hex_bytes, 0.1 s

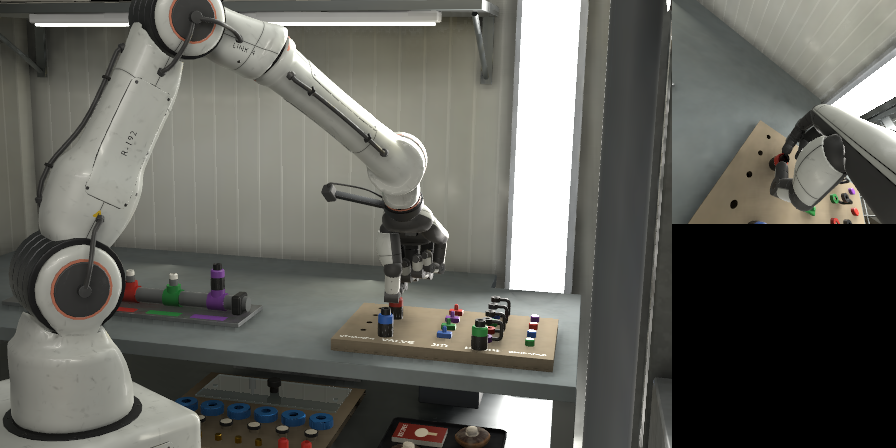R 110 422 1480, -1 100 0, 27 1 96, 6, tips 25 46 154, 26 85 157, 9 62 100, -14 57 89, -30 57 80. Base. Camera 472, 0 19 98, 100 -1 0

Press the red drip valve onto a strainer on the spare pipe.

800800800800800800FFF8008008008008008008008007E58008007F28028097F0800800800
